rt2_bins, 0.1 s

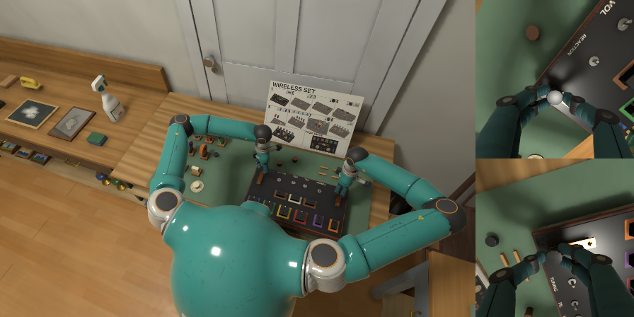R 436 -273 100, -1 0 -100, -98 19 1, 16, tips 0 -20 145, 12 13 146, -12 13 146. L 435 63 104, 0 0 -100, -80 -60 0, 16, tips 0 19 145, 12 -15 146, -12 -14 146. Base. Camera -171 -143 1118, 50 27 -82, 36 -93 -8

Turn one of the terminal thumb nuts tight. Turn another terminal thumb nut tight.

0 128 128 128 128 128 88 252 128 128 128 128 128 128 128 128 128 128 128 128 128 128 88 252 128 126 127 128 129 128 128 129 128 128 128 128
